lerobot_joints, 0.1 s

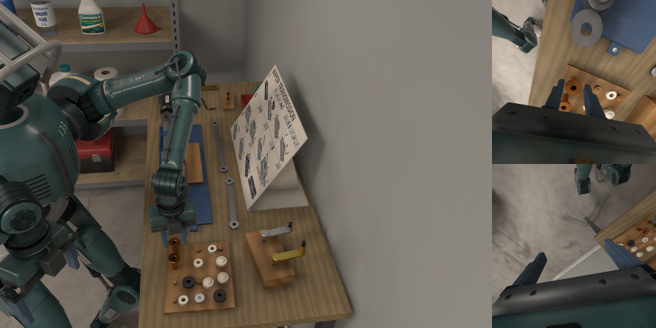R joints 114 63 -81 119 -64 111 -118, 339 -261 257, -1 0 -100, 0 100 0, 110. L joints 116 19 -123 108 109 -61 25, 400 58 60, 0 0 -100, 79 62 0, 36. Torso joints 370. Base. Camera 795 -545 928, -25 72 -65, 93 36 4
{"right_j1.pos": 114.0, "right_j2.pos": 63.0, "right_j3.pos": -80.7, "right_j4.pos": 119.2, "right_j5.pos": -64.0, "right_j6.pos": 110.9, "right_j7.pos": -118.0, "right_grip.pos": 100, "left_j1.pos": 116.3, "left_j2.pos": 18.7, "left_j3.pos": -123.2, "left_j4.pos": 108.0, "left_j5.pos": 109.1, "left_j6.pos": -61.1, "left_j7.pos": 25.0, "left_grip.pos": 33, "t1.pos": 369.5, "forward.pos": 0.0, "left.pos": 0.0, "turn_left.pos": 0.0}

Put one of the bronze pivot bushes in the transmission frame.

{"right_j1.pos": 114.0, "right_j2.pos": 63.0, "right_j3.pos": -80.7, "right_j4.pos": 119.2, "right_j5.pos": -64.0, "right_j6.pos": 110.9, "right_j7.pos": -118.0, "right_grip.pos": 100, "left_j1.pos": 116.3, "left_j2.pos": 18.7, "left_j3.pos": -123.2, "left_j4.pos": 108.0, "left_j5.pos": 109.1, "left_j6.pos": -61.1, "left_j7.pos": 25.0, "left_grip.pos": 0, "t1.pos": 369.5, "forward.pos": -0.1, "left.pos": -0.1, "turn_left.pos": 0.0}
